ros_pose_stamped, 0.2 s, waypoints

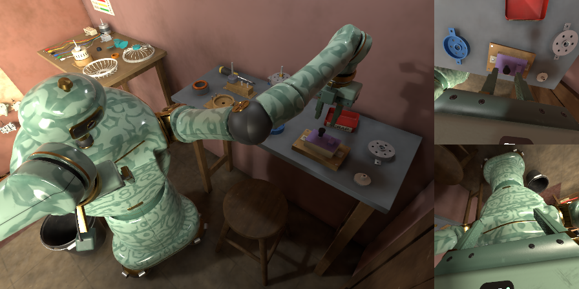R 367 3 202, -52 0 -86, -1 -100 0, 110. L 417 610 130, 0 0 -100, 95 32 0, 36. Base. Camera 738 112 610, -62 28 -73, 50 86 -10
right_pose: {position: {x: 0.3670, y: 0.0029, z: 0.2021}, orientation: {x: 0.963, y: -0.004, z: -0.268, w: 0.000}}
right_gripper: {position: 0.1100}
left_pose: {position: {x: 0.4170, y: 0.6098, z: 0.1304}, orientation: {x: 0.582, y: 0.813, z: 0.001, w: 0.002}}
left_gripper: {position: 0.0358}
base: {forward: 0.0000, left: 0.0000, turn_left: 0.000}

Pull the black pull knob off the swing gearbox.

right_pose: {position: {x: 0.3669, y: 0.0028, z: 0.2021}, orientation: {x: 0.963, y: -0.004, z: -0.268, w: 0.001}}
left_pose: {position: {x: 0.4185, y: 0.6058, z: 0.1217}, orientation: {x: 0.582, y: 0.813, z: 0.001, w: 0.002}}
base: {forward: 0.0002, left: -0.0002, turn_left: -0.001}
